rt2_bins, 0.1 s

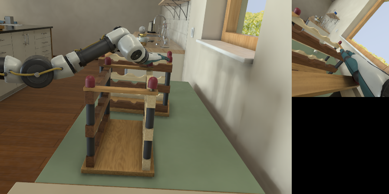R 828 -209 228, 40 23 -89, 77 45 46, 30, tips 56 103 75, 27 144 97, 4 153 102, -18 145 98, -40 122 85. Base. Camera 306 -1039 455, 50 81 -32, 86 -50 7

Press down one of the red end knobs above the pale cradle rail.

0 129 128 128 128 128 128 175 128 128 128 128 128 128 128 128 128 128 128 128 128 128 128 128 128 128
